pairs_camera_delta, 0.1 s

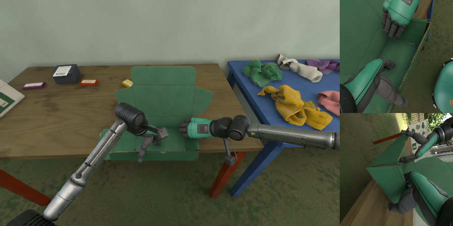R 97 86 655, -4 16 99, -100 -3 -3, 55, tips 15 12 124, 21 82 126, 4 81 125, -12 83 122, -27 84 109. L -78 146 591, -16 88 45, -48 33 -81, 96, tips 15 9 123, 21 -105 124, 4 -106 126, -13 -107 122, -28 -104 102. Base. Head -2 40. Camera 1337, 0 -71 -70

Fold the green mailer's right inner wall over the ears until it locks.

R: position x=+0 y=+0 z=+3 rotation rx=-0.3 ry=+0.0 rz=-0.1 grip=-1 thumb thumb_x=+0 thumb_y=+0 thumb_z=+0 index index_x=-1 index_y=-1 index_z=-1 ring ring_x=+0 ring_y=+0 ring_z=+0 little little_x=+0 little_y=+0 little_z=+0 | L: position x=-2 y=+13 z=+7 rotation rx=-3.3 ry=-0.6 rz=+0.8 grip=-1 thumb thumb_x=+0 thumb_y=-3 thumb_z=+0 index index_x=+0 index_y=+0 index_z=+0 middle middle_x=+2 middle_y=-6 middle_z=+0 little little_x=+0 little_y=+0 little_z=+0 | base forward=+0 left=+0 turn_left=+0.0
